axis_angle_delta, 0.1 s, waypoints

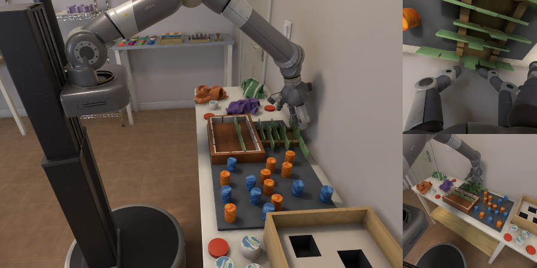R 788 -140 923, 27 -4 -96, 13 99 0, 38, tips 0 -31 176, 30 124 157, 0 29 178, -30 124 157. Camera 198 -930 1453, 20 82 -53, 97 -26 -4

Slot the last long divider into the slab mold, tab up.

position: 0.4 0.0 -2.1; rotation: -0.50 -0.73 0.46 0.1; gripper: 2.8; thumb: 0.0 0.4 0.0; index: 0.0 0.0 0.0; middle: 0.0 -0.5 0.0; ring: 0.0 0.0 0.0
